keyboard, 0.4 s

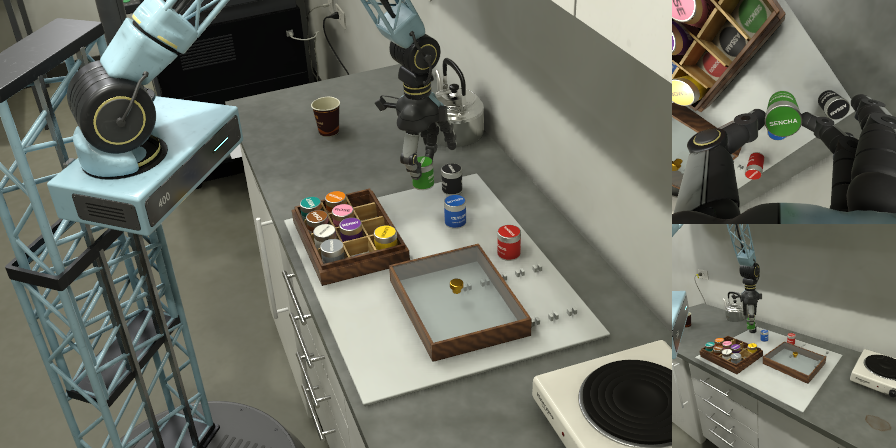R 93 1051 1727, 2 100 3, 49 -4 87, 44, tips 0 -36 175, 30 96 176, 0 31 177, -30 96 176. Base. Camera 1204, -6 57 82, 100 10 0

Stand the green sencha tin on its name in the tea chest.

> a85 w10 x15
